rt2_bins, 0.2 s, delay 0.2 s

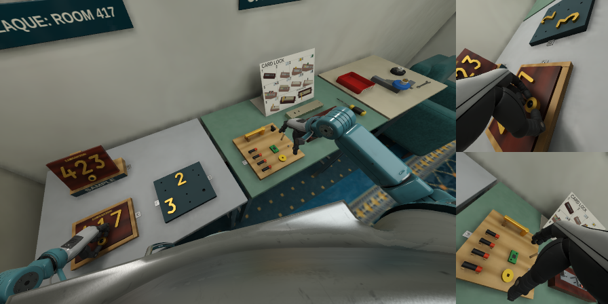R 412 -355 189, 0 0 -100, 100 0 0, 96, tips 15 -12 123, 21 106 124, 4 106 125. L 255 416 22, 0 -1 -100, -93 36 0, 13, tips 17 -26 106, 18 -65 107, 6 -44 73. Base. Camera 93 -17 676, 55 -14 -82, -25 -97 0

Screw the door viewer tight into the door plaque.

0 128 128 128 128 128 128 0 128 128 128 128 128 128 128 128 128 128 128 128 128 128 128 255 128 128 128 128 129 128 128 128 127 128 128 128
